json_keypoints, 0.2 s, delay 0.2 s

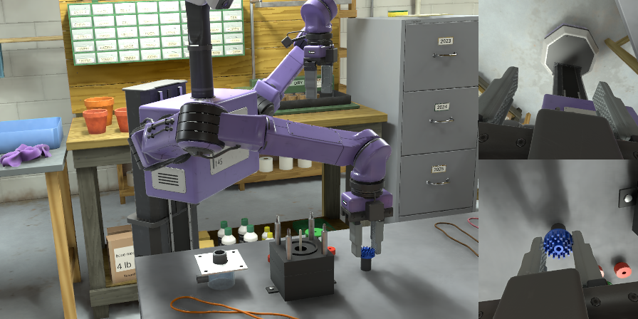R 571 -181 48, 0 0 -100, -72 -69 -1, 34. L 324 153 322, 0 0 -100, 0 -100 0, 94. Base. Camera 920 -1253 550, -50 82 -26, 86 51 -4
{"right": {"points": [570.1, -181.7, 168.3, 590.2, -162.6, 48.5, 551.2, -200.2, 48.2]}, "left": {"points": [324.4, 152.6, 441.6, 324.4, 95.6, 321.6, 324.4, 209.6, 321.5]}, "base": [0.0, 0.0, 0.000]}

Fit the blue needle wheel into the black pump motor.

{"right": {"points": [569.5, -183.2, 188.3, 586.6, -167.6, 68.4, 554.5, -198.5, 68.1]}, "left": {"points": [324.5, 152.6, 441.5, 324.5, 95.5, 321.5, 324.5, 209.5, 321.5]}}
